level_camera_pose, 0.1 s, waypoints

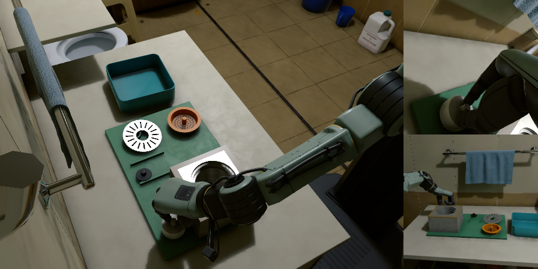R -19 792 375, -3 99 13, -90 -8 43, 2, tips 19 39 149, 22 69 151, 8 53 90, -13 48 80. Camera 856, 5 78 62, 100 -6 0
R495698344497599513410492543002t500500500i500500500m500500500r500500500

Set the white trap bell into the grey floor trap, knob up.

R495696344497599513410492543000t501508498i501495497m500499493r500500493
